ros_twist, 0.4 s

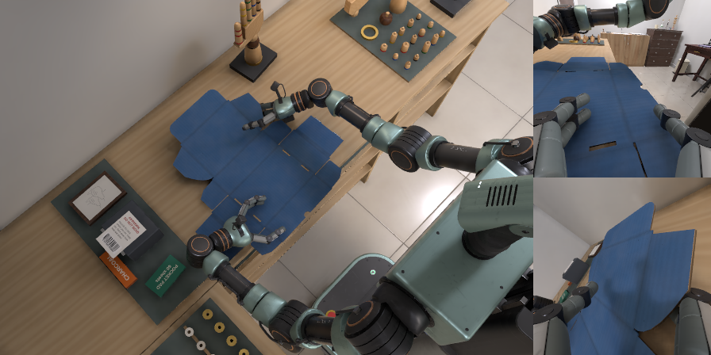R 714 -32 51, 49 81 -32, 50 -56 -66, 66, tips 0 -42 145, 12 42 146, -12 41 146. L 463 126 24, -20 -93 -30, -98 21 1, 88, tips 0 53 146, 12 -52 147, -12 -51 146. Base. Camera 158 432 1402, 27 -26 -93, -71 -71 -1

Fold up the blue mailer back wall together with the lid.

right_twist: {linear: {x: -0.030, y: 0.024, z: 0.058}, angular: {x: -0.17, y: -0.35, z: 0.42}}
right_gripper: {position: 0.065}
right_thumb: {thumb_x: 0.000, thumb_y: 0.000, thumb_z: 0.000}
right_index: {index_x: 0.000, index_y: -0.003, index_z: 0.000}
right_middle: {middle_x: 0.000, middle_y: 0.000, middle_z: 0.000}
left_twist: {linear: {x: 0.009, y: -0.010, z: -0.006}, angular: {x: 0.00, y: 0.02, z: 0.20}}
left_gripper: {position: 0.055}
left_thumb: {thumb_x: 0.000, thumb_y: -0.050, thumb_z: -0.004}
left_index: {index_x: 0.000, index_y: 0.042, index_z: 0.000}
left_middle: {middle_x: 0.000, middle_y: 0.038, middle_z: -0.003}
cmd_vel: {linear: {x: 0.000, y: 0.000}, angular: {z: 0.000}}
